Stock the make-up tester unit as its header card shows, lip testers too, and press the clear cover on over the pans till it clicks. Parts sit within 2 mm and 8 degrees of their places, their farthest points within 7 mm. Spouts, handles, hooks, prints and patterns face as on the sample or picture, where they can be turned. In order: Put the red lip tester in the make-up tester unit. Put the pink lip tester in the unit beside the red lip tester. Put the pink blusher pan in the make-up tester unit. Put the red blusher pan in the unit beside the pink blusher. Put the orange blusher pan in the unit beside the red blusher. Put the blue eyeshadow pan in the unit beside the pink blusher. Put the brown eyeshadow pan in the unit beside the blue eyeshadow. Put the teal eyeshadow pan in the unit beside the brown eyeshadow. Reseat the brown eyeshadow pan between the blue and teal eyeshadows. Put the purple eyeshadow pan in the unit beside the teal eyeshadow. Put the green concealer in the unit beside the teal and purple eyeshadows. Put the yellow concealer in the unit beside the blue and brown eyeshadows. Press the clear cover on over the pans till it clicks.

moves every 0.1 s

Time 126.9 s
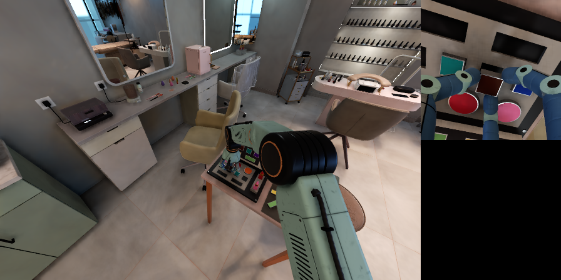C544 R526664365501600498434502575028t500478646i520512646m481511646e540555294

R500503499499499501500
R499504498
R499504499
R500504500
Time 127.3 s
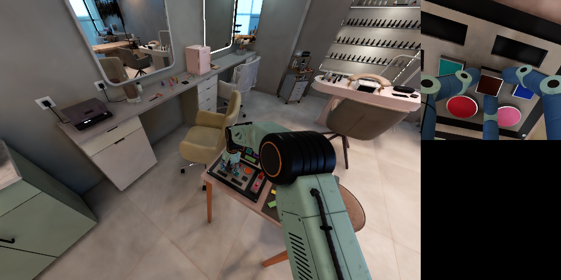C544 R526666364500600497433502574028t500478646i520512646m481511646e540556294

R500504500
R500503500
hold
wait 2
R499501499
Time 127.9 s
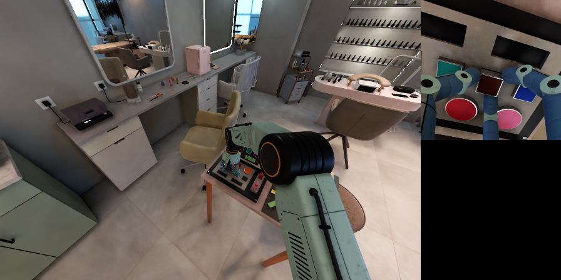C544 R526667364500600498433502574028t500478646i520512646m481511646e540557295

hold
hold
hold
Rt500504499i493497498m506497498
Rt500501500i499500500m501500500
